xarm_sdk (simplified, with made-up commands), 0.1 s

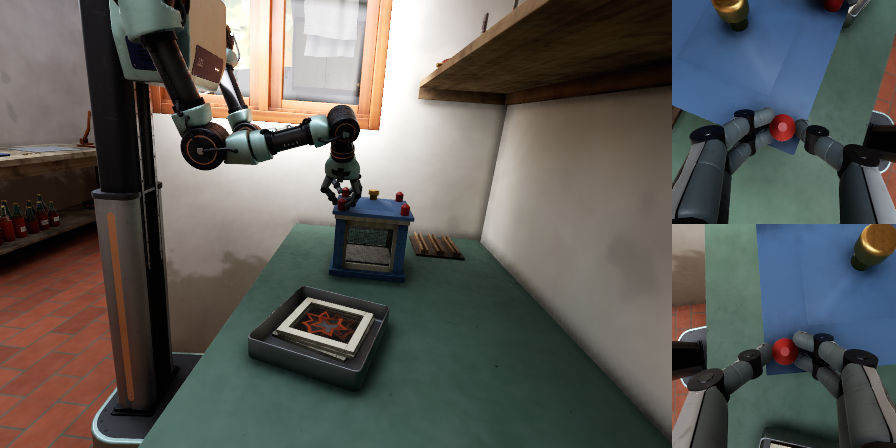R 504 -77 224, 8 48 -87, 99 -16 0, 18, tips 0 -18 145, 12 17 146, -12 17 146. L 523 103 223, 11 -51 -85, -98 -22 0, 17, tips 0 18 145, 12 -17 146, -12 -17 146. Base. Camera 441 -1026 437, 5 96 -28, 100 -3 7
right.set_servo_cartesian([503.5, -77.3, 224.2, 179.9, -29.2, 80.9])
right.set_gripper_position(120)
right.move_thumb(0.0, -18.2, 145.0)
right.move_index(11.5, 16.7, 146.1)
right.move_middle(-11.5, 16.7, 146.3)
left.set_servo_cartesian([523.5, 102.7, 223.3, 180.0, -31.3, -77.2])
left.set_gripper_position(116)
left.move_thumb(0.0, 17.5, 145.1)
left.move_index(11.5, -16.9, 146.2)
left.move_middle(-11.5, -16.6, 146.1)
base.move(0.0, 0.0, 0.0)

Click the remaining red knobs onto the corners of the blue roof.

right.set_servo_cartesian([502.6, -77.8, 225.6, 180.0, -29.1, 80.8])
right.set_gripper_position(22)
right.move_thumb(0.0, -10.4, 142.1)
right.move_index(11.5, 12.2, 144.7)
right.move_middle(-11.5, 9.9, 144.3)
left.set_servo_cartesian([523.7, 102.9, 224.8, 180.0, -31.3, -77.2])
left.set_gripper_position(15)
left.move_thumb(0.0, 6.6, 141.3)
left.move_index(11.5, -8.5, 143.7)
left.move_middle(-11.5, -7.8, 143.4)
base.move(0.1, 0.0, 0.0)
